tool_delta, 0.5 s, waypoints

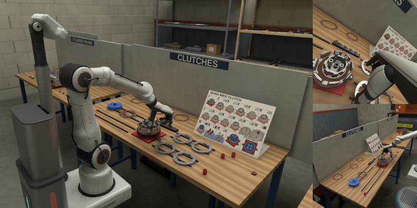R 35 656 1307, 0 100 0, 82 0 58, 91, tips 21 -10 176, 21 143 178, 9 62 105, -14 57 94, -30 55 84. Base. Camera 755, 1 36 93, 100 -2 0

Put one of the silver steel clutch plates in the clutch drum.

R305504541500501462499i500500500m500500500r500500500l500500499 B500500500
